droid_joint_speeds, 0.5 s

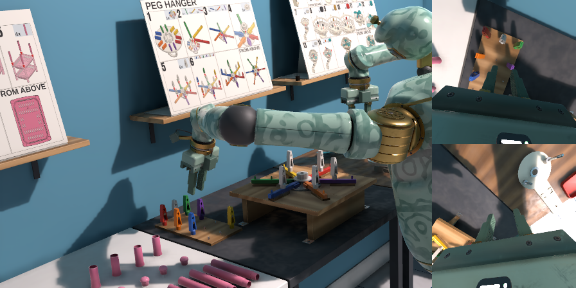R joints 147 55 -121 118 142 -100 119, 468 -263 190, 1 -1 -100, -54 -84 0, 40. L joints 120 45 -110 83 113 -81 68, 662 308 113, 29 2 -96, 11 -99 1, 28. Torso joints 185. Base. Camera -442 1325 610, 68 -69 -24, -72 -69 -9

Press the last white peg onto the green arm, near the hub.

[-0.01, 0.00, 0.00, 0.00, -0.01, 0.00, 0.00, 0.64, -0.15, -0.10, 0.06, -0.39, 0.03, 0.17, -0.52, 0.74, 0.002, 0.000, 0.000, 0.000]
